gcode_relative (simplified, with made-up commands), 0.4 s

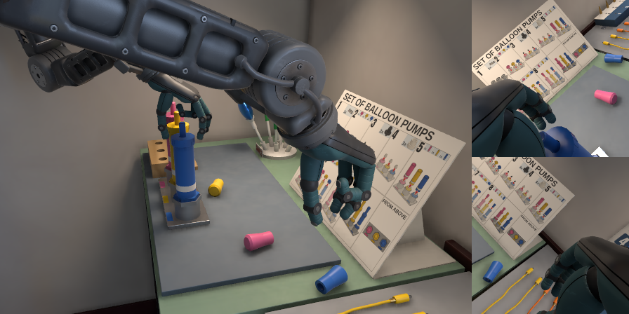R 523 -490 1010, -1 0 -100, 96 27 -1, 26, tips 15 26 125, 24 67 126, 6 68 125, -10 40 66. L 397 -60 988, -1 -1 -100, -97 22 0, 60, tips 15 -9 125, 24 -84 126, 6 -84 125, -10 -41 66. Base. Camera 280 -912 1285, 25 89 -38, 96 -27 -1

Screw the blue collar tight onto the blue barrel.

T1 G91 G1 X0.0 Y0.0 Z0.0 A0.0 B0.0 C0.0 S26.2
T2 G91 G1 X-0.1 Y-0.1 Z-9.7 A0.2 B-0.4 C0.0 S60.5
